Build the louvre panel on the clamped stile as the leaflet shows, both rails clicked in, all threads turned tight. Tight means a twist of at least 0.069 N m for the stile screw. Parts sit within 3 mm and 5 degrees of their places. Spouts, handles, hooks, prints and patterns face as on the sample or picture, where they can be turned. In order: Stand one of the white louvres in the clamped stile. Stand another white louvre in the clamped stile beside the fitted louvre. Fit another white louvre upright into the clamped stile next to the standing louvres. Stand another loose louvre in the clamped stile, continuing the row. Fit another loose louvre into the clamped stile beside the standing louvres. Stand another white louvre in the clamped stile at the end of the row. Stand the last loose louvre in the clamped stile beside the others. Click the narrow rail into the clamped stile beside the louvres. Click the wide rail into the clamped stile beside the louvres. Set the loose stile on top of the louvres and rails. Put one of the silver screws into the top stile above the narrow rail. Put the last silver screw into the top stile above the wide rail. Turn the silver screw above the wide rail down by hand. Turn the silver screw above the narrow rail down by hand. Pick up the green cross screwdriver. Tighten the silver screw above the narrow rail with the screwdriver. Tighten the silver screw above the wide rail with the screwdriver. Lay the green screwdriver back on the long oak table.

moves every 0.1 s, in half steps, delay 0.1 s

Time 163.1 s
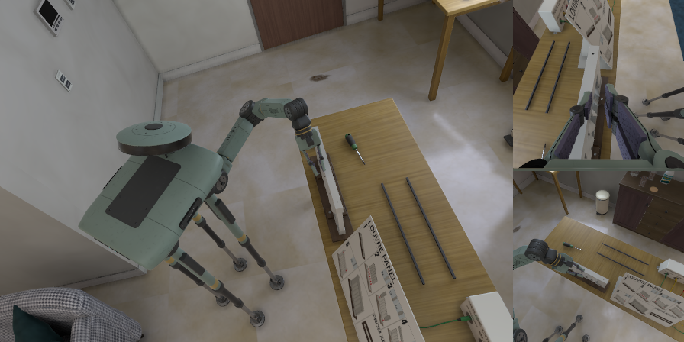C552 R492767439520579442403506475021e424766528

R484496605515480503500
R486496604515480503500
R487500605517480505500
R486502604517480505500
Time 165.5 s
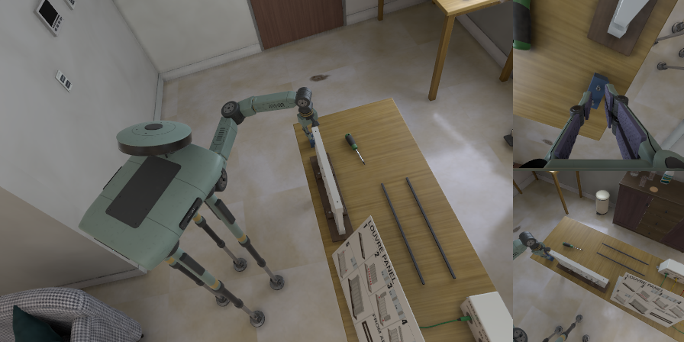C552 R487821528500600500412500452021e399774541

hold
R502498499
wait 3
R500508500
R501514502
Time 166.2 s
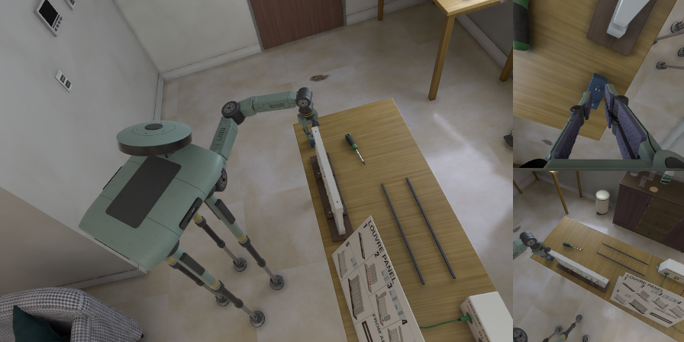C552 R487821528499600500412499452021e399774541

R501516502
R502516499
R500514497
R500512500
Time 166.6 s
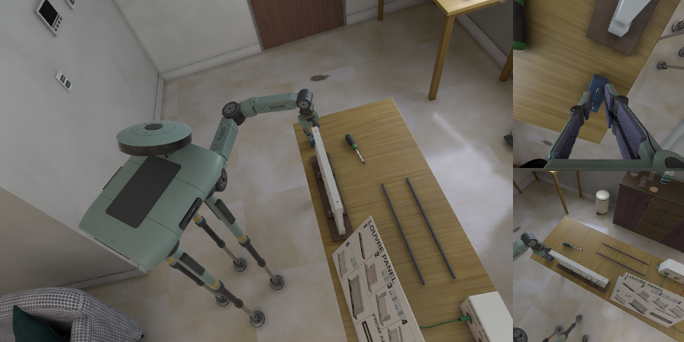C552 R488824528499600500412499452021e400776541

hold
hold
R500500500500500497485
hold
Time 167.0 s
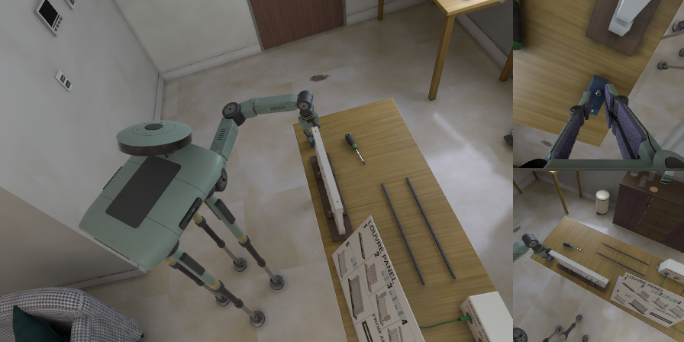C552 R488826528499600500412499452021e399776541

R500500500500500500500
hold
hold
hold
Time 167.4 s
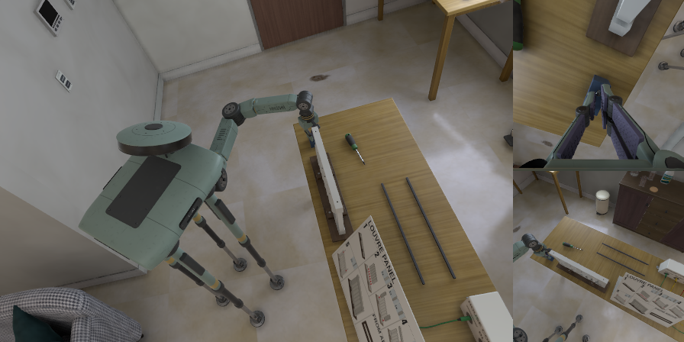C552 R488826528500600500412500452008e399777541

hold
hold
R500486500
R500472500
R500464500
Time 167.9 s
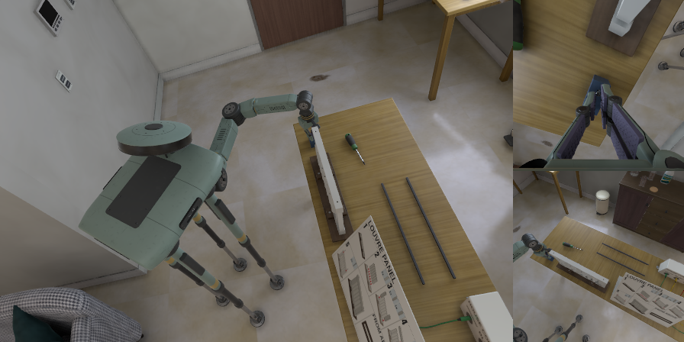C552 R488825528500600500412500452007e399776541

R500460500
R499456498e503468495
R499452496498498501500e501454492
R497434490e500452490
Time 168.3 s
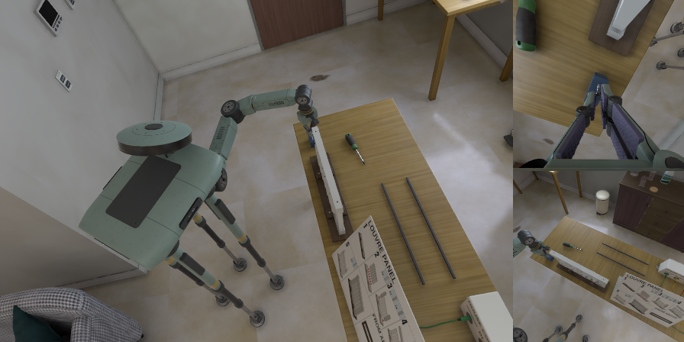C552 R488816528500600500412500452007e399771541

R495418484496496501500e501456489
R492408478494494499500
R493400472494494499500
R493402469496494498500
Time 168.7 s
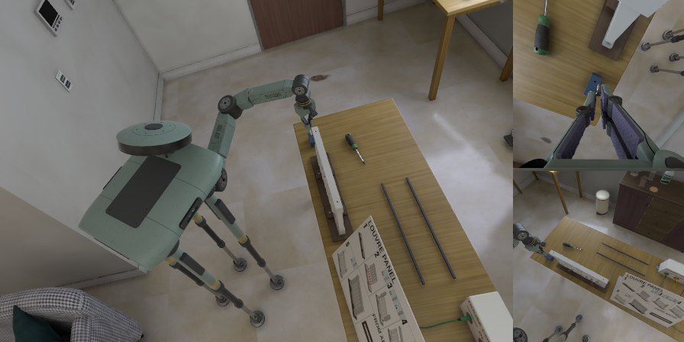C552 R486796524500600497414499449007e400758537

R498404468497494497500
R501404466499492496500
R504406461499490496500
R512414452502488496500
